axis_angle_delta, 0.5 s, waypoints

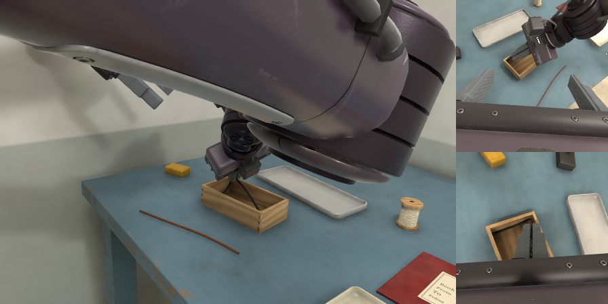R 603 237 61, 38 58 -72, 92 -18 34, 2. L 469 282 221, 59 -46 -67, -62 -79 0, 110. Camera 170 -306 345, 57 75 -33, 80 -59 5

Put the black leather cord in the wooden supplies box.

right position: -0.7 -1.3 -2.4; rotation: 0.45 -0.13 -0.88 5.6; gripper: 0.0
left position: 0.0 0.0 0.0; rotation: 0.65 -0.75 0.06 0.1
